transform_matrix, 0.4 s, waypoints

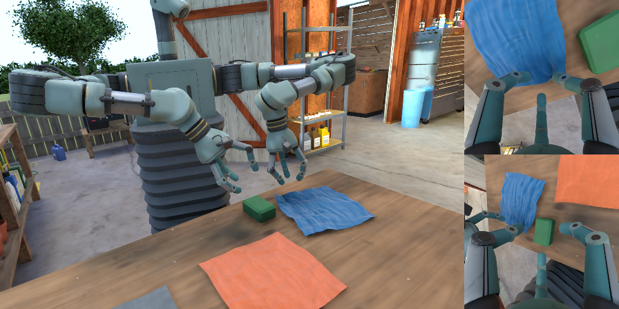R 425 137 143, 9 58 -81, -14 -80 -59, 67, tips 0 -41 146, 36 21 147, -36 21 147. L 351 301 86, 12 16 -98, 33 -94 -12, 42, tips 0 29 146, 25 -15 147, -25 -15 147. Camera 1052 -10 428, -93 19 -33, 22 97 -8
right matrix: 0.986 -0.136 0.094 0.425 -0.165 -0.795 0.583 0.137 -0.005 -0.591 -0.807 0.143; gripper: 0.067; thumb: 0.000 -0.041 0.146; index: 0.036 0.021 0.147; middle: -0.036 0.021 0.147
left matrix: 0.938 0.326 0.117 0.351 0.306 -0.938 0.161 0.301 0.163 -0.115 -0.980 0.086; gripper: 0.042; thumb: 0.000 0.029 0.146; index: 0.025 -0.015 0.147; middle: -0.025 -0.015 0.147

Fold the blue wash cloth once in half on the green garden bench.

right matrix: 0.986 -0.136 0.094 0.425 -0.165 -0.795 0.583 0.137 -0.005 -0.590 -0.807 0.143; index: 0.036 0.021 0.146
left matrix: 0.966 0.259 0.007 0.355 0.259 -0.966 0.008 0.310 0.009 -0.006 -1.000 0.098
